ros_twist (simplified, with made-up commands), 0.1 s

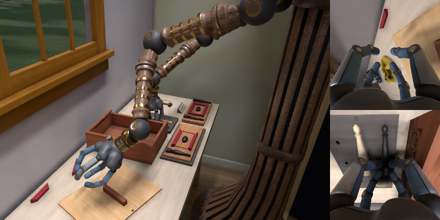R 612 77 36, 0 -1 -100, 57 82 0, 34, tips 0 -22 178, 25 2 178, 2 31 178, -25 -2 177. L 517 733 146, 52 59 -62, 19 -79 -59, 50, tips 0 35 179, 35 0 178, 0 -34 179, -34 0 179. Base. Camera -123 1291 867, 42 -78 -46, -87 -49 5

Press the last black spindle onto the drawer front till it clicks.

right_twist: {linear: {x: 0.001, y: -0.006, z: 0.043}, angular: {x: 0.00, y: 0.00, z: 0.00}}
right_gripper: {position: 0.019}
right_thumb: {thumb_x: 0.000, thumb_y: 0.000, thumb_z: 0.000}
right_index: {index_x: 0.013, index_y: -0.001, index_z: 0.006}
right_middle: {middle_x: -0.018, middle_y: 0.012, middle_z: 0.009}
right_ring: {ring_x: -0.019, ring_y: 0.001, ring_z: 0.001}
left_twist: {linear: {x: 0.000, y: 0.000, z: 0.000}, angular: {x: 0.00, y: 0.00, z: 0.00}}
left_gripper: {position: 0.050}
left_thumb: {thumb_x: 0.000, thumb_y: 0.000, thumb_z: 0.000}
left_index: {index_x: 0.000, index_y: 0.000, index_z: 0.000}
left_middle: {middle_x: 0.000, middle_y: 0.000, middle_z: 0.000}
left_ring: {ring_x: 0.000, ring_y: 0.000, ring_z: 0.000}
cmd_vel: {linear: {x: 0.000, y: 0.000}, angular: {z: 0.00}}
